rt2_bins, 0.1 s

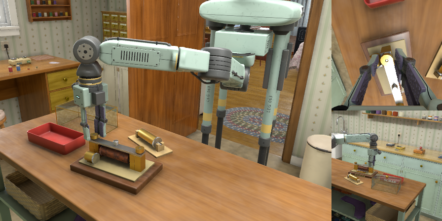R 773 -285 947, 1 0 -100, -96 28 -1, 34. Base. Camera 1394 254 1331, -84 -41 -36, -44 90 2

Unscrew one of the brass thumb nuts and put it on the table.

0 128 128 128 128 128 88 183 128 128 128
